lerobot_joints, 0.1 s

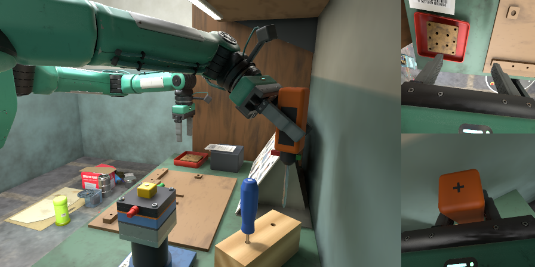R joints 101 9 -103 60 -129 80 -92, 867 -106 286, 69 -41 -59, -51 -86 1, 42. L joints 73 63 -70 96 82 -95 16, 594 421 133, 0 1 -100, -27 -96 -1, 85. Torso joints 643. Base. Camera 736 -549 387, -8 97 -24, 100 8 1
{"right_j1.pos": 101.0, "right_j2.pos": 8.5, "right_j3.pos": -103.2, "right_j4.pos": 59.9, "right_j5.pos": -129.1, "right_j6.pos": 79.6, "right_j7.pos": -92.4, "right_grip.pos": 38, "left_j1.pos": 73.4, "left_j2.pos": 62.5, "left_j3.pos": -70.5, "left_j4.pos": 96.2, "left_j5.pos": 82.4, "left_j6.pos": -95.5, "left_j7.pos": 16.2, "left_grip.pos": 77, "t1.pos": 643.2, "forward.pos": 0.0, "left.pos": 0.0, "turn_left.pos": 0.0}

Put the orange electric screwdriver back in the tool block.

{"right_j1.pos": 98.4, "right_j2.pos": -0.2, "right_j3.pos": -104.1, "right_j4.pos": 50.0, "right_j5.pos": -128.9, "right_j6.pos": 85.0, "right_j7.pos": -87.2, "right_grip.pos": 29, "left_j1.pos": 73.5, "left_j2.pos": 62.5, "left_j3.pos": -70.5, "left_j4.pos": 96.3, "left_j5.pos": 82.4, "left_j6.pos": -95.5, "left_j7.pos": 16.4, "left_grip.pos": 77, "t1.pos": 643.3, "forward.pos": 0.0, "left.pos": 0.0, "turn_left.pos": 0.0}
